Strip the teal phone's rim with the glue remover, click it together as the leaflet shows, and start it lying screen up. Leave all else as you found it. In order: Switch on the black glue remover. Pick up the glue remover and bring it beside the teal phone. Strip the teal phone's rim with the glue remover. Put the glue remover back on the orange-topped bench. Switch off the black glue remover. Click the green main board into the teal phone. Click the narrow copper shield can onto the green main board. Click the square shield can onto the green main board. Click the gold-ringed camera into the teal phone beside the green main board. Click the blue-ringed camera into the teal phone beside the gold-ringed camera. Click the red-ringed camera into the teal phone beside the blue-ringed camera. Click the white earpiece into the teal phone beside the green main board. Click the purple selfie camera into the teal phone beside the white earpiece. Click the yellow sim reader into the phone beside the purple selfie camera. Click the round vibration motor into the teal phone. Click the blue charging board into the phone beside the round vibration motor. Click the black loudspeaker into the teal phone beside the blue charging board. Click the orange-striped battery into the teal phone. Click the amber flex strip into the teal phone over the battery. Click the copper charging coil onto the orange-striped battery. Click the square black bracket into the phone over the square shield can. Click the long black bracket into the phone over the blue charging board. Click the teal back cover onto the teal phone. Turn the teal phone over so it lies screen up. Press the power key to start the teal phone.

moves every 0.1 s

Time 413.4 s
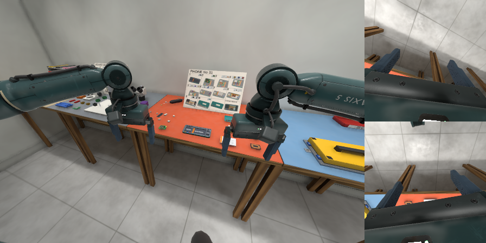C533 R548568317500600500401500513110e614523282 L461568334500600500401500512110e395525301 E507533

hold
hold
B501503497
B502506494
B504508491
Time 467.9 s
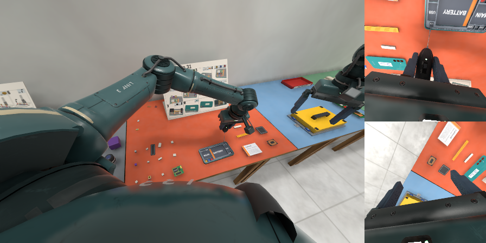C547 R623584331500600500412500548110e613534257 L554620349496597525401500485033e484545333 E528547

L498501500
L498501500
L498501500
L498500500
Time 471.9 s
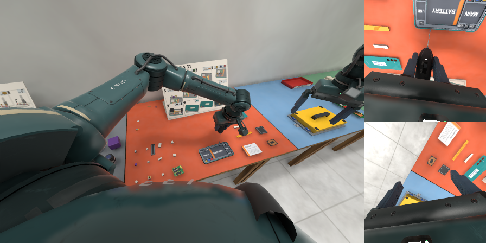C547 R623584331500600500412500548110e613534257 L548620347496597525401500485033e479544335 E528547

L498500499
L498500499
L498501499
hold
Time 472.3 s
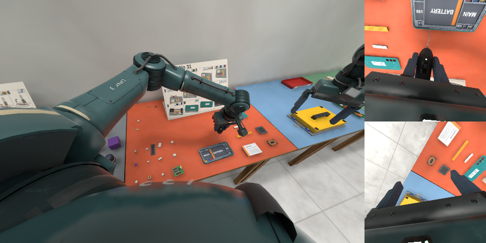C547 R623584331500600500412500548110e613534257 L547620347496597526401500485033e478544335 E528547

L498500500
L498500500
L498500500
L498500500
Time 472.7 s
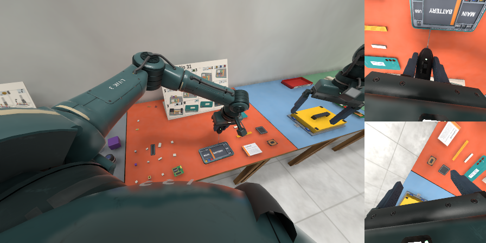C547 R623584331500600500412500548110e613534257 L546620346496597525401500485033e477544335 E528547

L498500499
L498500499
L498500499
L498501500
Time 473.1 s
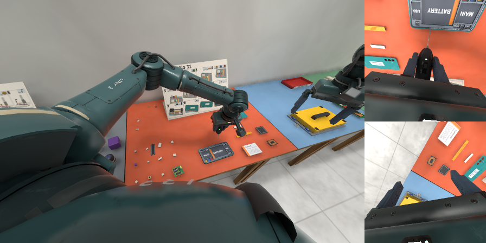C547 R623584331500600500412500548110e613534257 L545620346496597525401500485033e477543336 E528547

L498501500
L498500499
L498500499
hold
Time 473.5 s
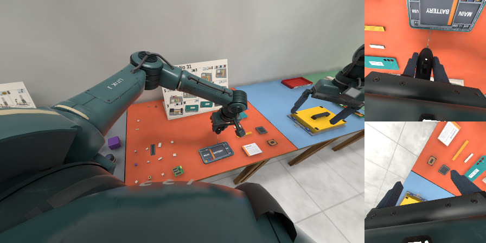C547 R623584331500600500412500548110e613534257 L544620346496597525401500485033e476543336 E528547

L498500500
L498500499
L498500499
hold
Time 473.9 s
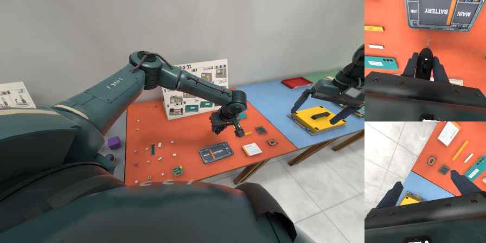C547 R623584331500600500412500548110e613534257 L544620345496597525401500485033e475543336 E528547

L498500500
L498501500
L498500500
L498500499
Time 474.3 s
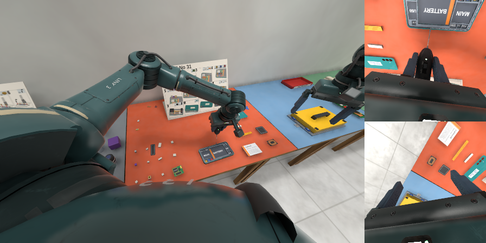C547 R623584331500600500412500548110e613534257 L543620345496597525401500485033e475543336 E528547

hold
hold
hold
hold
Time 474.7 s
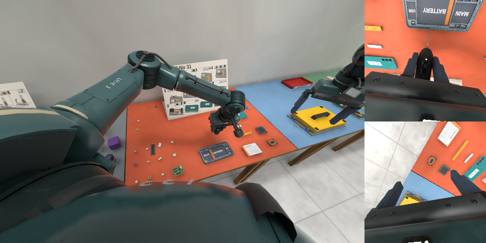C547 R623584331500600500412500548110e613534257 L543620345496597525401500485033e474543336 E528547

hold
hold
hold
L499501500
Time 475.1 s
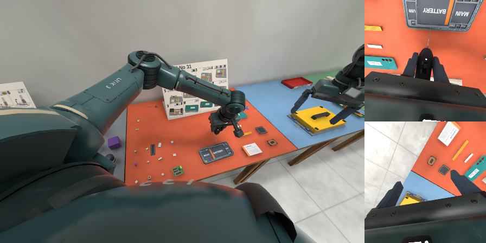C547 R623584331500600500412500548110e613534257 L543620345496597526401500485033e474543336 E528547

hold
L498501500
L497501500
hold
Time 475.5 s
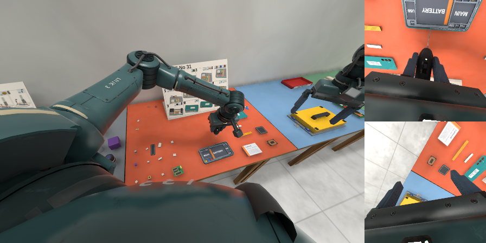C547 R623584331500600500412500548110e613534257 L542620345497597525401500485033e474543336 E528547

L498501500e501496500
L498501500
L497501499
hold
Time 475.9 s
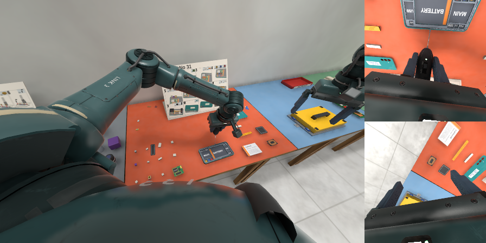C547 R623584331500600500412500548110e613534257 L541620345497597525401500485033e473542337 E528547

L497500500
hold
L498501500
L498501500
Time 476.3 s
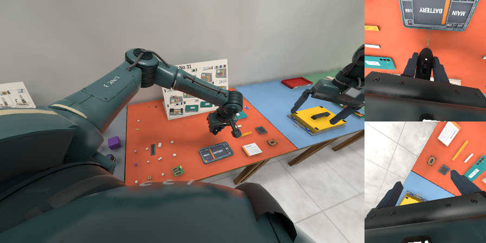C547 R623584331500600500412500548110e613534257 L541620345496597525401500485033e473542337 E528547

L497501499
hold
L498501500
L498501500
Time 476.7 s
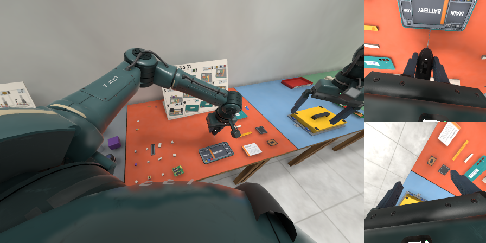C547 R623584331500600500412500548110e613534257 L540620344497597525401500485033e472542337 E528547

L498500500
L498500500
L498501500
L498501499
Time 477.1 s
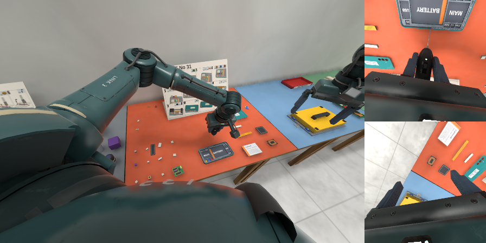C547 R623584331500600500412500548110e613534257 L539620344496597525401500485033e471542337 E528547

L498501499
L498501499
L498501500
L497500500
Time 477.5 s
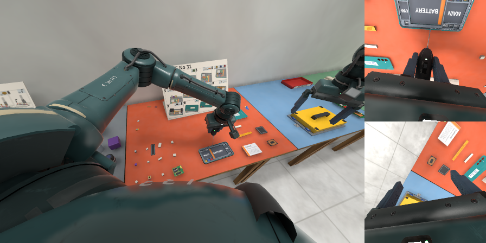C547 R623584331500600500412500548110e613534257 L539620344497597525401500485033e471542337 E528547

hold
L498501500
L498501500
L498501499
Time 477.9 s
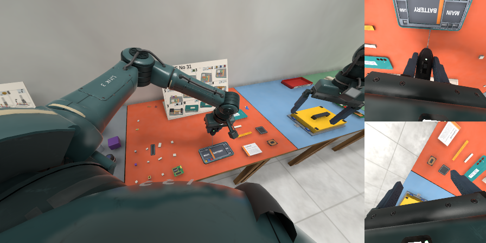C547 R623584331500600500412500548110e613534257 L538620344496597525401500485033e470542337 E528547

L498500499
L498500499
L498501500
L498501500
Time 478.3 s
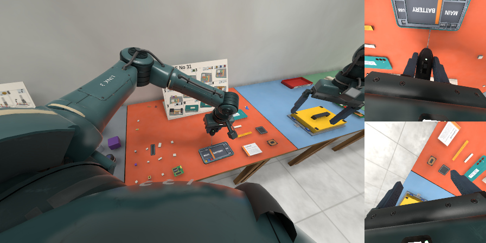C547 R623584331500600500412500548110e613534257 L537620343496597526401500485033e469542337 E528547

L498501499
L498501499
hold
L498500500
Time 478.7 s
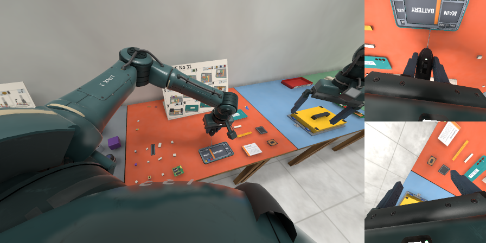C547 R623584331500600500412500548110e613534257 L536620343497597525401500485033e469542338 E528547

L497500500
hold
L498501499
hold
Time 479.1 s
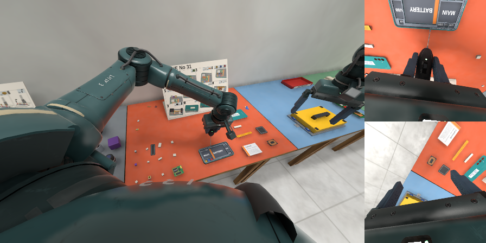C547 R623584331500600500412500548110e613534257 L535620343496597526401500485033e468541338 E528547

L498500499
L498501500
L498501500
L498501500
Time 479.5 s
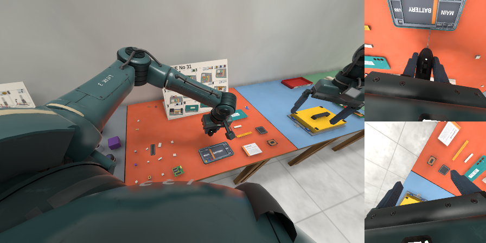C547 R623584331500600500412500548110e613534257 L535620343496597525401500485033e467541338 E528547

L498500499
L498500499
hold
L499501500
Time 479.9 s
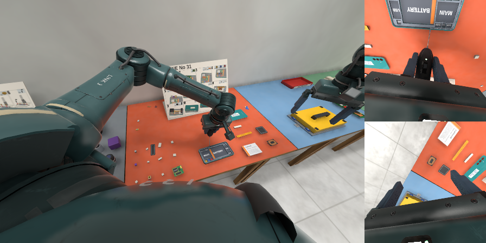C547 R623584331500600500412500548110e613534257 L534620342496597526401500485033e467541338 E528547

hold
hold
hold
hold
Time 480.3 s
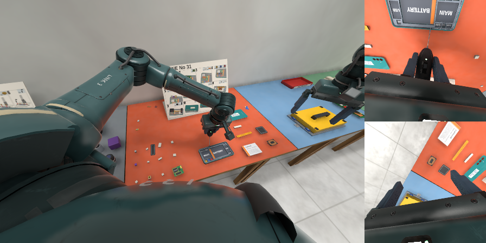C547 R623584331500600500412500548110e613534257 L534620342497597525401500485033e467541338 E528547

hold
hold
hold
hold
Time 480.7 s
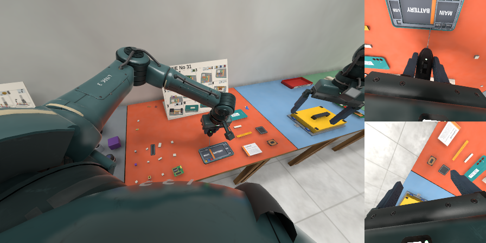C547 R623584331500600500412500548110e613534257 L534620342497597525401500485033e467541338 E528547

L499500500
L498500500
L497501500
hold
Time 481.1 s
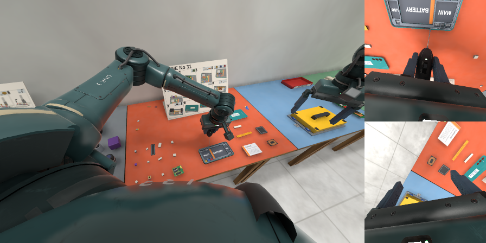C547 R623584331500600500412500548110e613534257 L533620342496597525401500485033e466541338 E528547

L498501500
L498501500
L497501500
hold
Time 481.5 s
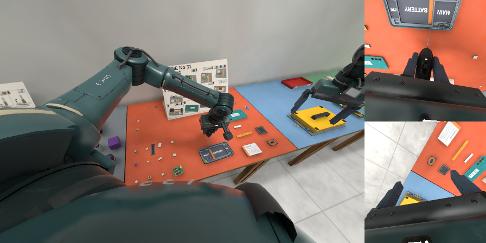C547 R623584331500600500412500548110e613534257 L533620342497597525401500485033e465541338 E528547

L498500499
L498500499
L498501499
L498501500
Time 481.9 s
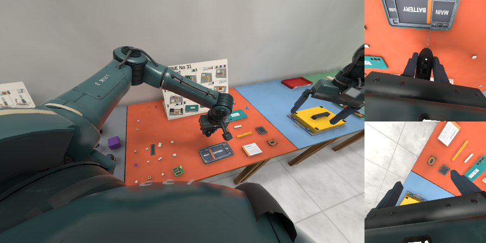C547 R623584331500600500412500548110e613534257 L532620342496597526401500485033e465541338 E528547

L498501500
L498501500
L498501499
L498501499
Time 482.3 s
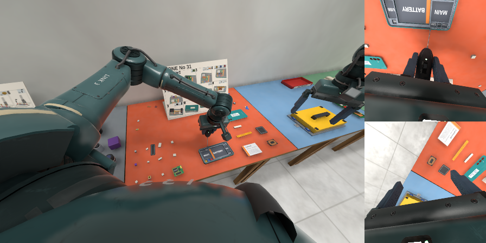C547 R623584331500600500412500548110e613534257 L531620341497597525401500485033e464541338 E528547

L498500500
L497500500
hold
L498501499
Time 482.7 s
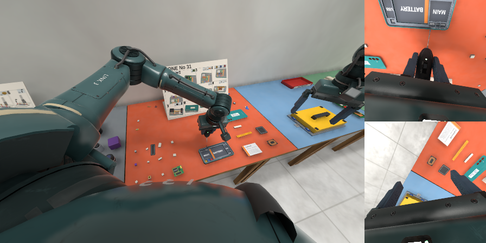C547 R623584331500600500412500548110e613534257 L530620341496597526401500485033e463541338 E528547

L498501499
hold
L498501500
L498500500
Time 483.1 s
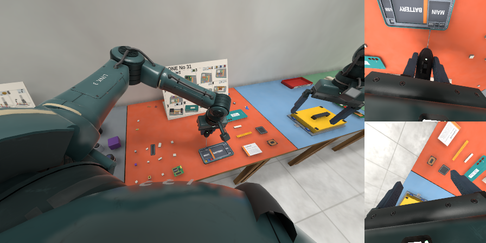C547 R623584331500600500412500548110e613534257 L530620341497597525401500485033e463541339 E528547

L498500499
L498501499
L498501499
L498501500
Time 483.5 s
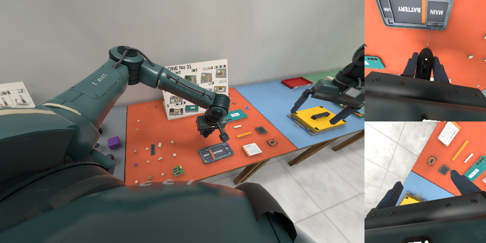C547 R623584331500600500412500548110e613534257 L529620341496597526401500485033e462541339 E528547

L498500500
L498500500
L498501499
L498501499
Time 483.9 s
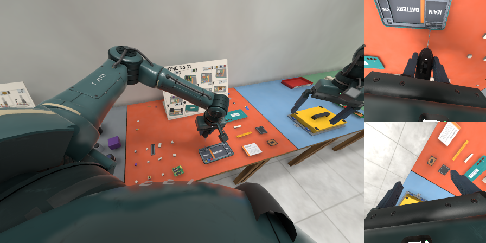C547 R623584331500600500412500548110e613534257 L528620340496597526401500485033e461541339 E528547

L498500500
L498500500
L498501500
L498501500
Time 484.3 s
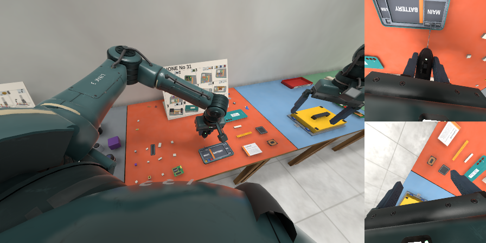C547 R623584331500600500412500548110e613534257 L527620340496597526401500485033e461541339 E528547

L498500500
L498500499
L498500499
L498501499
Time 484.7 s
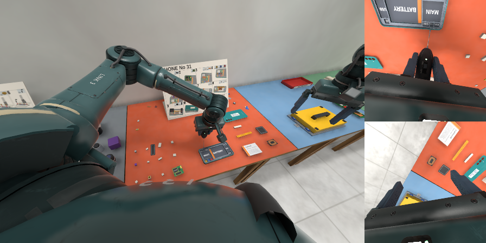C547 R623584331500600500412500548110e613534257 L527620340496597526401500485033e460541339 E528547

L498501500
L498500500
L498500500
L498500499
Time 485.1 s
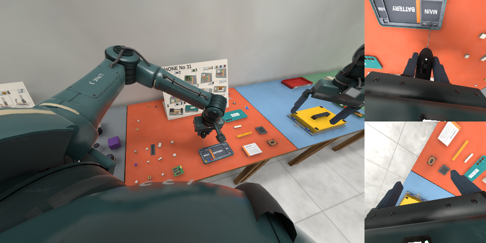C547 R623584331500600500412500548110e613534257 L526620340496597526401500485033e459541339 E528547

hold
L498501500
L498501500e499497500
L498501499e500496500
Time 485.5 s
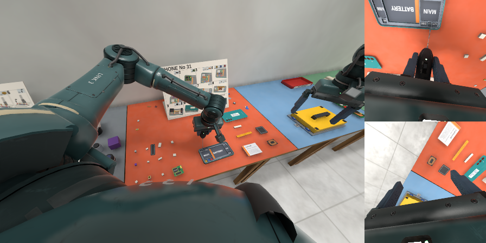C547 R623584331500600500412500548110e613534257 L525620340497597526401501485033e459540339 E528547

hold
hold
hold
hold
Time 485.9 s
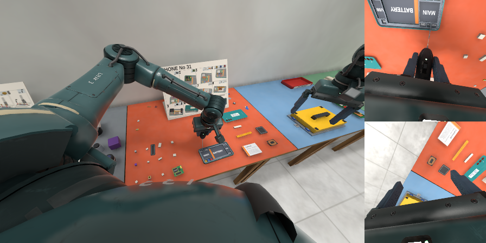C547 R623584331500600500412500548110e613535257 L525620339496597525401500485033e459540339 E528547

hold
hold
hold
hold
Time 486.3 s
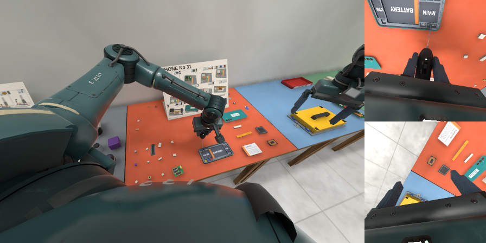C547 R623584331500600500412500548110e613534257 L525620339496597526401500485033e459540339 E528547

L500499500
hold
L502496501
L506491503
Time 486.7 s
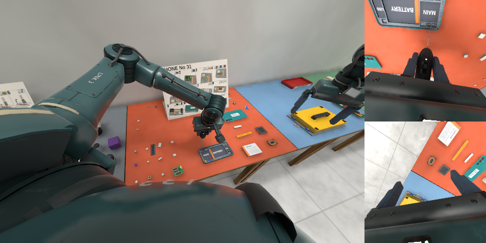C547 R623584331500600500412500548110e613534257 L525619340496597526401500485033e459540339 E528547

L513491506
L520495508
L521500507
L516502506
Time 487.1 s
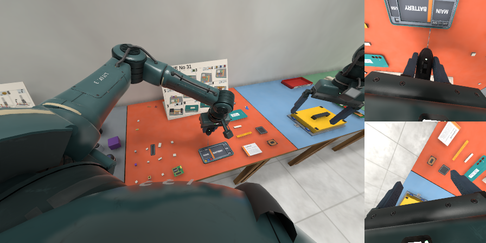C547 R623584331500600500412500548110e613534257 L533617342496597525401500485033e465540338 E528547

L509502504
hold
hold
hold
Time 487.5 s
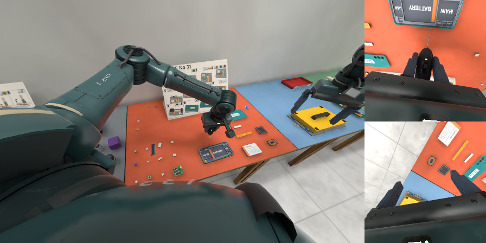C547 R623584331500600500412500548110e613534257 L534618343496597526401500485033e467540338 E528547

hold
hold
hold
hold
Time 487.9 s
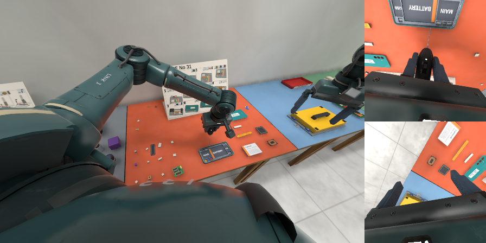C547 R623584331500600500412500548110e613534257 L534618343496597526401500485033e467540338 E528547

L500502499
L500503499
L500504500
L500503500
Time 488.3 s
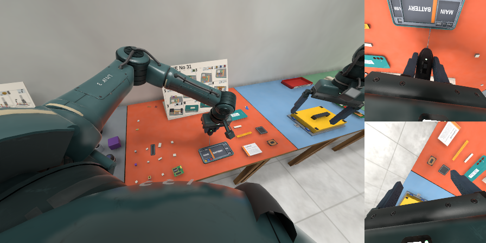C547 R623584331500600500412500548110e613534257 L534619343496597526401500485033e467541338 E528547

L500503500
hold
L500501500
hold
